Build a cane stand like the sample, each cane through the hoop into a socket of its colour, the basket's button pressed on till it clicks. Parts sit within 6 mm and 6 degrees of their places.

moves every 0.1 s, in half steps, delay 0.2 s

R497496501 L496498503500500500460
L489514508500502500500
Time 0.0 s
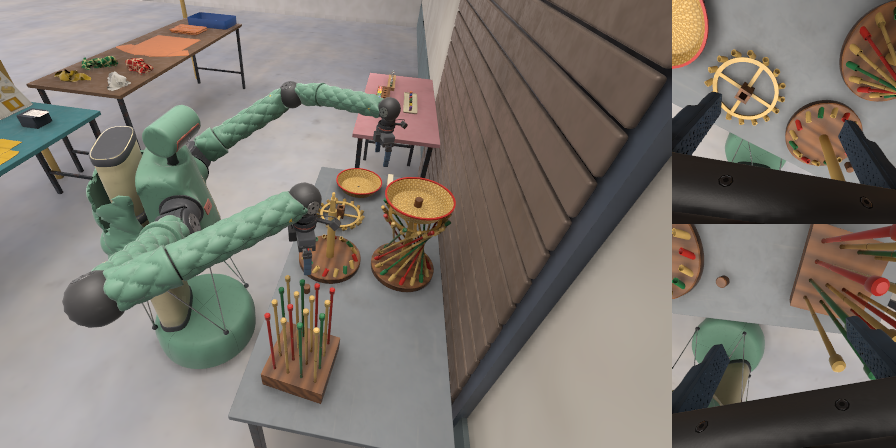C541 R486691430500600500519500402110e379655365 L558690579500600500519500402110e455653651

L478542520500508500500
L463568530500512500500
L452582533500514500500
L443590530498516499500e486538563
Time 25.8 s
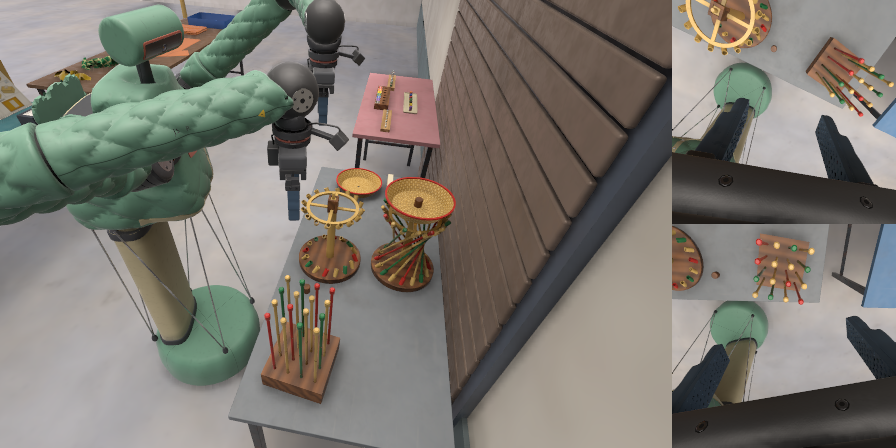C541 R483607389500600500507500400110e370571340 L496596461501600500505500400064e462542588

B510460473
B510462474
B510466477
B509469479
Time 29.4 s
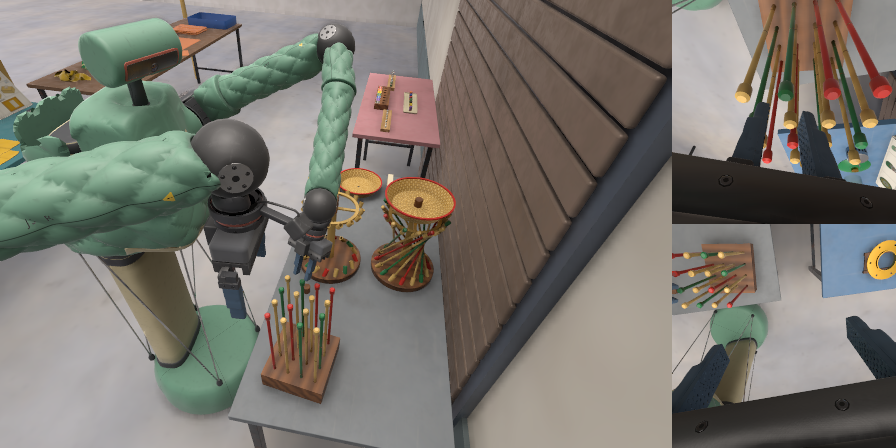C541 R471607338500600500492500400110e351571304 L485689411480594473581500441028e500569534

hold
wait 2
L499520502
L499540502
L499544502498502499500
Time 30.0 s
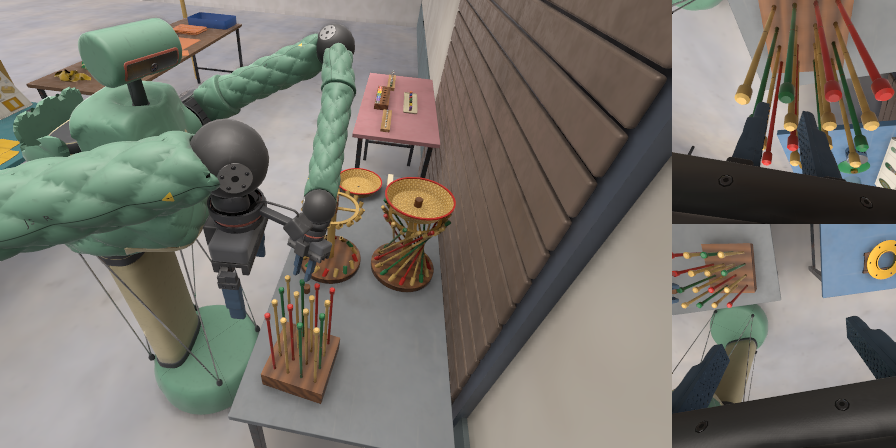C541 R471607338500600500492500400110e351571304 L485689411481594473581500442028e500569533

L498534504
L496518503
hold
hold
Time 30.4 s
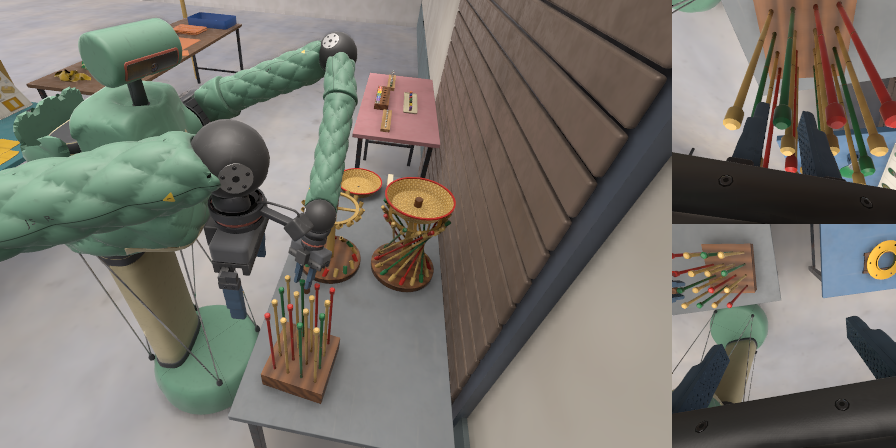C541 R471607338500600500492500400110e351571304 L486698411481594473581500441028e502574531

L498496504500500500480
hold
hold
hold
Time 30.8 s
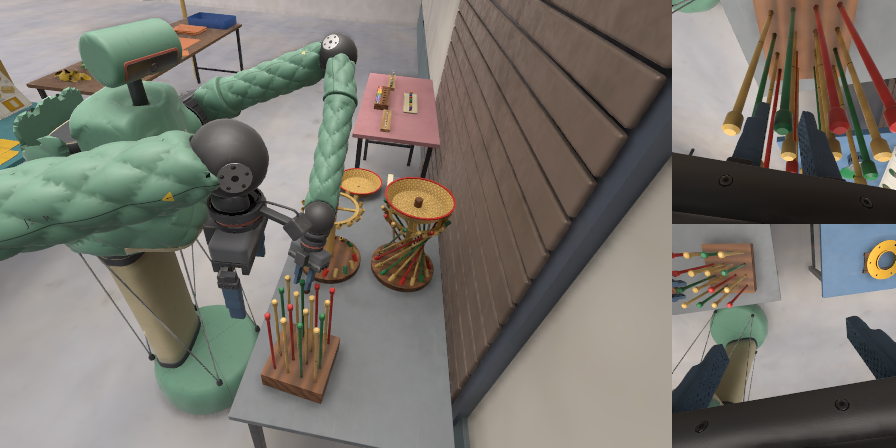C541 R471607338500600500492500400110e351571304 L485699411481594473581500441025e502574530

L496494503
L496472503
L496444503e494486511
R495496504 L498422504e489476517
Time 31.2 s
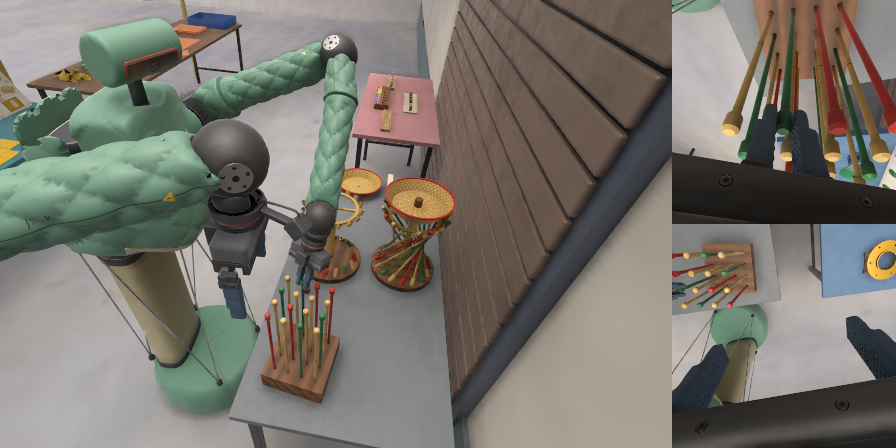C541 R471607338500600500492500400110e351571304 L485699411480594473581500441015e502574531

L496410503e489474521
L496410500502500501500e489478517
L496418500504498500500
L492432498512498499500
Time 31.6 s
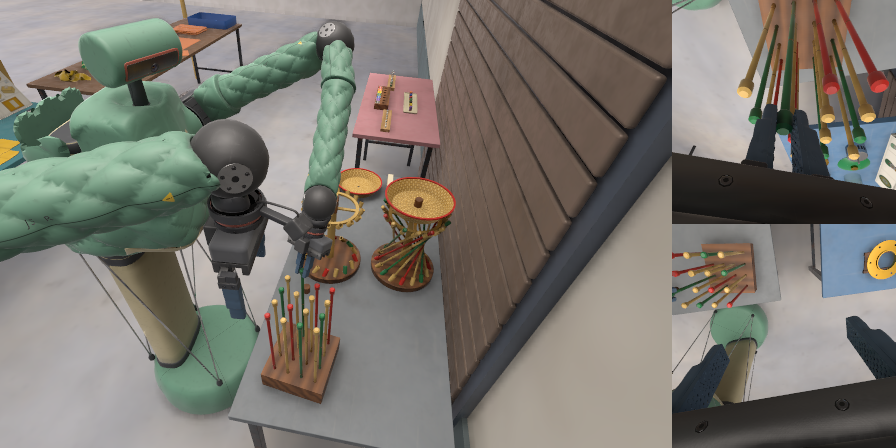C541 R471607338500600500492500400110e351571304 L485684411481594473581499441015e499567536

L491436500519498499500
L496430516528496499500
L502416533532494499500e466452475
L510410549534494500500e465450485
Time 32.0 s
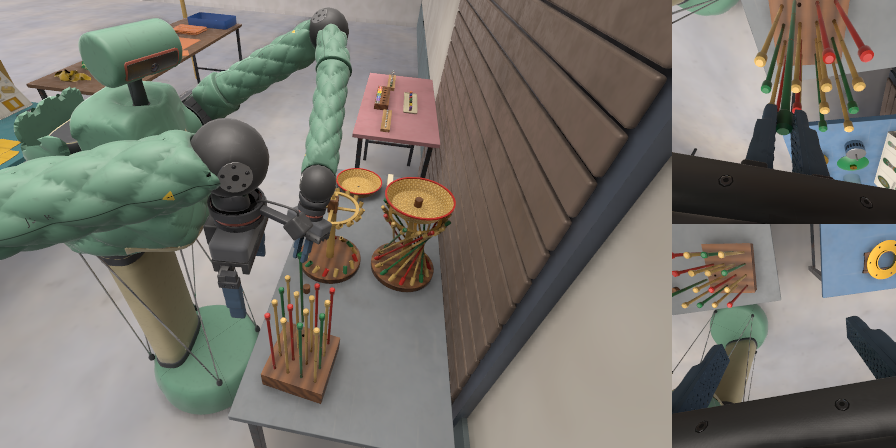C541 R471607338500600500492500400110e351571304 L484669411481596480582504442015e494559535

L518406560534494500500e465454493
L521410566532496499500e468462496
L523412567532496499500e468464496
L521422562530496500500e473470495
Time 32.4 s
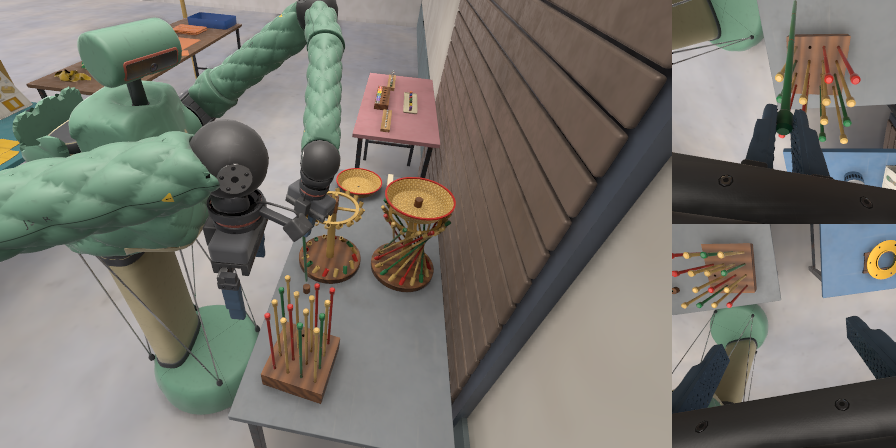C541 R471607338500600500492500400110e351571304 L486650419482598503584517449015e485546535

L521430557525496500500e476476494
L516456554521496500500e486486497
L510486549516498500500e497498496
L504508539
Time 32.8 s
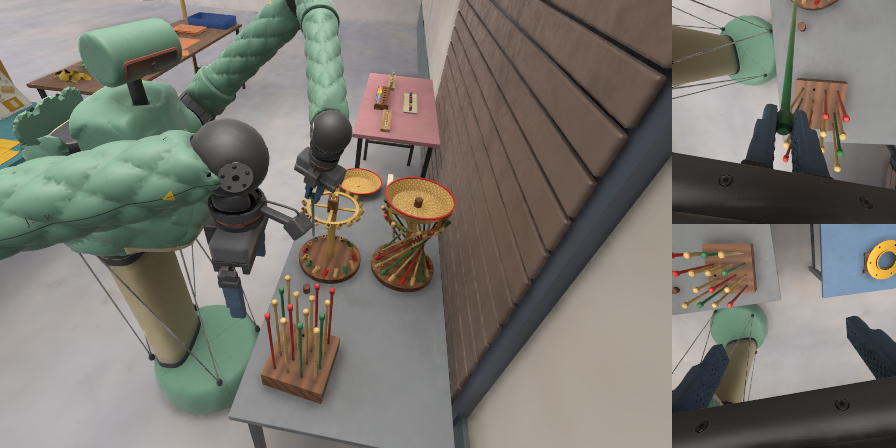C541 R471607338500600500492500400110e351571304 L492633432482596523586527456015e478538537

L502520526503500499500
L500516513
hold
L496498503
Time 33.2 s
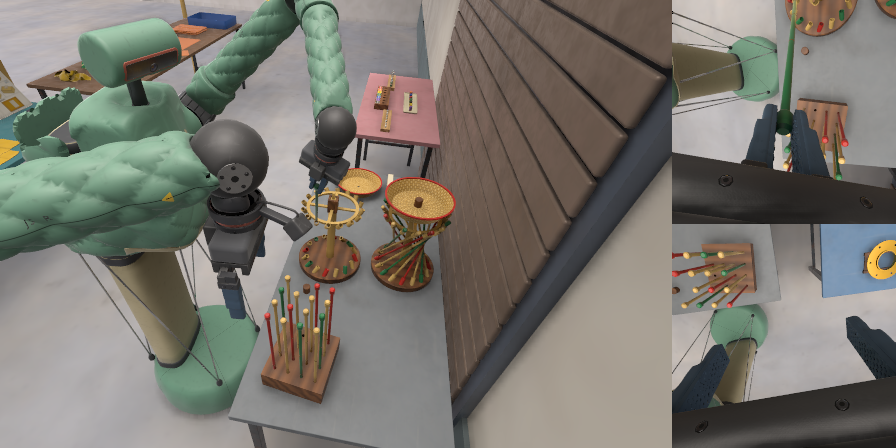C541 R471607338500600500492500400110e351571304 L493634440482594530586530459015e477537540

hold
hold
hold
L498508512
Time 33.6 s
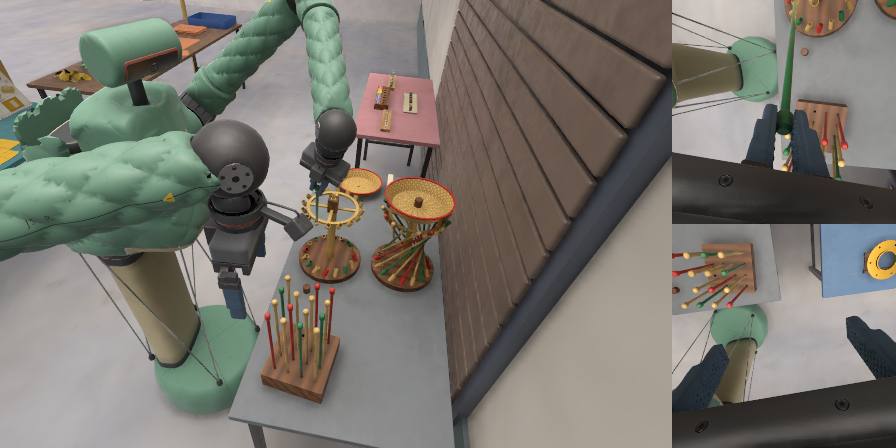C541 R471607338500600500492500400110e351571304 L494635440482594530586530459015e477537540

L498518521
L497526526
L497536530e515514501
L496554541e519518508
